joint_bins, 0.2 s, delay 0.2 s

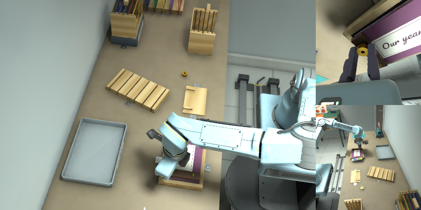R joints -80 63 -77 100 39 88 163, 478 315 866, 0 0 -100, -38 -92 0, 20. Torso joints 443. Camera 474 866 1859, 7 -62 -78, -99 -14 3

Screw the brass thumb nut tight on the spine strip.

128 128 128 128 128 128 128 108 128
